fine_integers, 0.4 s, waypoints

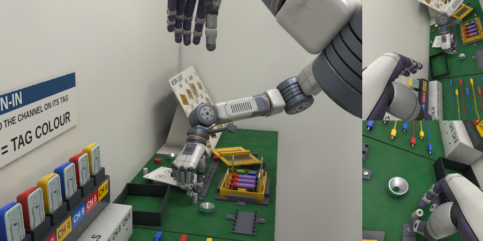R 509 -98 30, -13 5 -99, 34 94 1, 12, tips 15 28 124, 15 65 125, 6 44 74, -10 41 66, -22 39 59. L 440 270 479, 0 0 -100, -42 91 0, 96, tips 15 12 123, 21 -106 124, 4 -106 125, -13 -107 122, -28 -104 102. Base. Camera 307 1038 538, 20 -95 -25, -98 -22 2
50938,-9843,3043,-5215,-29569,-447,1164,1474,2790,12435,1543,6527,12526,643,4382,7397,-1012,4063,6594,-2155,3935,5938,44041,26995,47886,-6811,30641,20,9600,1502,1198,12309,2111,-10565,12424,396,-10619,12530,-1255,-10691,12154,-2815,-10436,10222,0,0,0

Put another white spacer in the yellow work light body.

50958,-9869,3005,-5240,-29546,-277,482,1474,3290,12435,1543,6128,12526,636,4323,7327,-1015,4062,6572,-2127,3947,5939,44032,26921,47831,-6830,30654,55,9600,1501,1196,12309,2111,-10563,12424,395,-10616,12531,-1256,-10692,12153,-2816,-10435,10223,0,83,2
